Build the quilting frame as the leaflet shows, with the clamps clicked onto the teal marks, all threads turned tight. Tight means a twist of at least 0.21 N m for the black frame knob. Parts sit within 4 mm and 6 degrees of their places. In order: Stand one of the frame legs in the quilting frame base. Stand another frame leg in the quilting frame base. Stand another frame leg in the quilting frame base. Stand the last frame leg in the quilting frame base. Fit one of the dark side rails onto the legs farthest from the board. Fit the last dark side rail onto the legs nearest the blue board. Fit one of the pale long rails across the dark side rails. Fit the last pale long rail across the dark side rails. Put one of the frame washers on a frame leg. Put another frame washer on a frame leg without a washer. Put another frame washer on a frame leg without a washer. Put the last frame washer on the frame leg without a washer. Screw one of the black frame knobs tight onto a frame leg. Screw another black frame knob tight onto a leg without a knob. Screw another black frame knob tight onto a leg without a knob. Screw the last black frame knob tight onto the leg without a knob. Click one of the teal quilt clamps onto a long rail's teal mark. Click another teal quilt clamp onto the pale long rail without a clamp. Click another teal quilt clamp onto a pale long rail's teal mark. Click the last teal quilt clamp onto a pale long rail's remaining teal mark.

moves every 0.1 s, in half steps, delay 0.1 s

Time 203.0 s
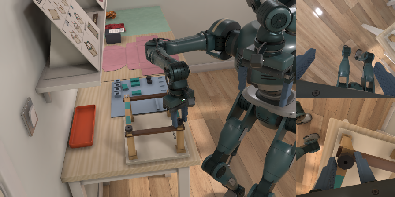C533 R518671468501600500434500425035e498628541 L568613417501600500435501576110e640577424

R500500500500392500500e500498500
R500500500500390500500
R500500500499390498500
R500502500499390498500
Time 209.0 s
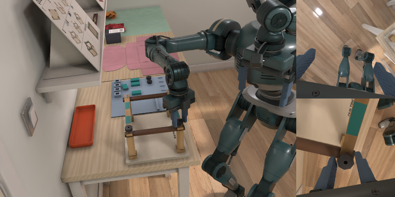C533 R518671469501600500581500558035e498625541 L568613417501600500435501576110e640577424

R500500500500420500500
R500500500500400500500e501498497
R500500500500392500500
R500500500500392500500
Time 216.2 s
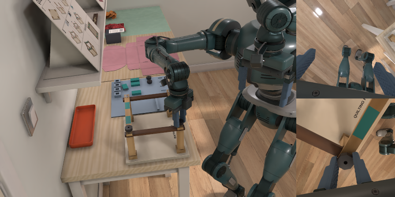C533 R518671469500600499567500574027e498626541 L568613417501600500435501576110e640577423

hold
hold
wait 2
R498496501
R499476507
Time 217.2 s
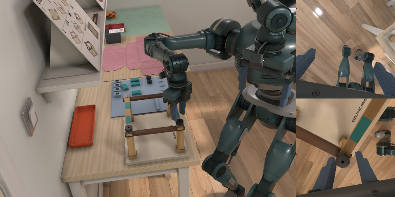C533 R517666474500600499563501578038e496623547 L568613417501600500435501576110e640577424

R477500604502458499500e488510604
R478502606502458499500e497510604
R478502606502458499500
R478500606502458499500
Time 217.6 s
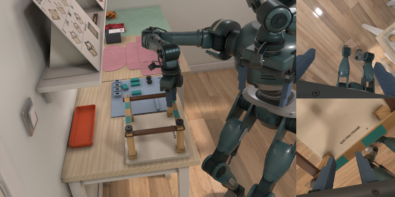C533 R512665497500600499534501594038e494625570 L568613417501600500435501576110e640577424

R479500608502458499500
R479502608502458499500
R476502607502458499500
R476506607502458499500
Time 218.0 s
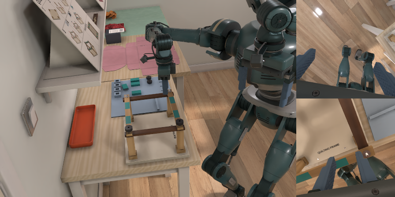C533 R507665520500600499503501600038e499627594 L568613417501600500435501576110e640577424

R477510604500458500500
R479520603500458500500
R480530601503456501500
R479536599503456501500
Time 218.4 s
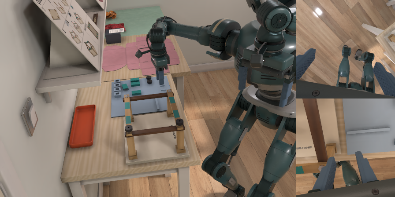C533 R501669547500600499467501594038e517629622 L568613417501600500435501576110e640577424

R478540597500458500500e579502568
R478542597500458500500e579504558
R480542596500458500500
R480542596501458502500
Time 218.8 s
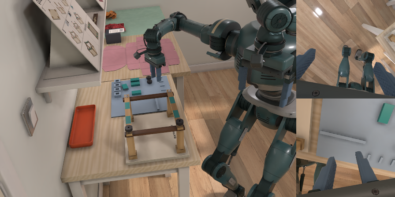C533 R496677565500600499442501581038e530630633 L568613417501600500435501576110e640578424

R480542596503458501500
R480542596502456499500
R480542596500456500500e551500518
R480542596501458502500e542504513
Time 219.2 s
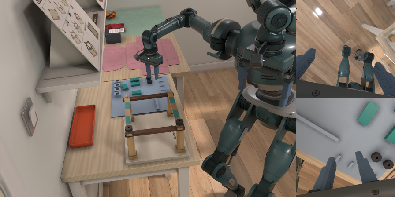C533 R491687589500600499416501555038e548628641 L568613417501600500435501576110e640578424

R480540592501460502500e530502508
R484532572500468500500
R489522552500476500500
R495510527
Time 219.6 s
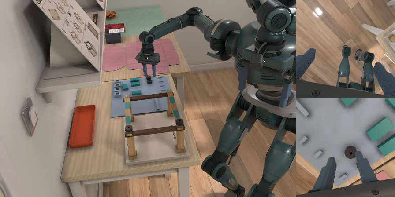C533 R487695606500600499406500533038e553628642 L568613417501600500435501576110e640578424

R499504507501496502500
R500500500
hold
R499502498
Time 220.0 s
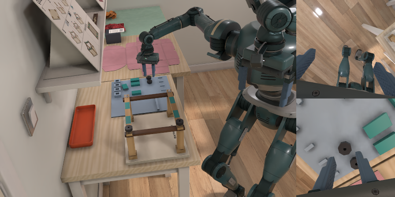C533 R486696609499600499404500527038e554628642 L568613417501600500435501576110e640578424

R497514495
R495528489
R497532490
R499530494
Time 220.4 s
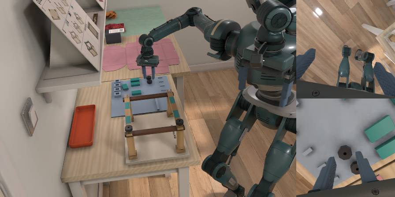C533 R486700608499600499404500527038e552628642 L568613417501600500435501576110e640578424

R499528498
R500526500
R500514500
R500504500
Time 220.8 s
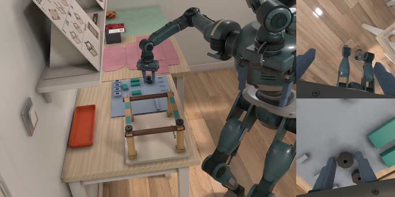C533 R486706607499600499404500527038e550628641 L568613417501600500435501576110e640578424

hold
hold
R499500498500500500462
hold
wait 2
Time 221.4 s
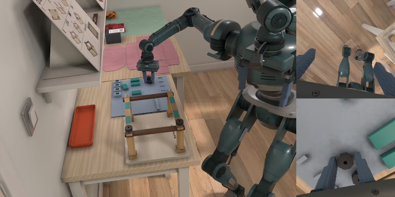C533 R486706607499600499404500527027e550628641 L568613417501600500435501576110e640578424

hold
hold
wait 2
R500474496
R496448487e505502502
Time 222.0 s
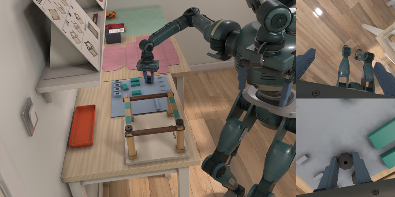C533 R486706607499600499404500527027e550628641 L568613417501600500435501576110e640578424

R492446464500490500500e484506494
R484454439500478500500e466506490
R478456422502472499500e447506481
R476452412500470500500
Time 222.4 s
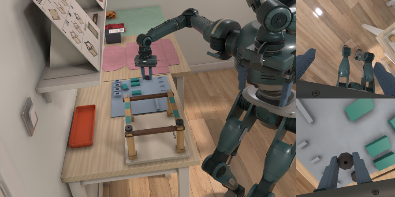C533 R482693595499600500401499514027e543629639 L568613417501600500435501576110e640577424

R476452407499470498500
R475452406499470498500
R475454406500468500500
R476454407500468500500
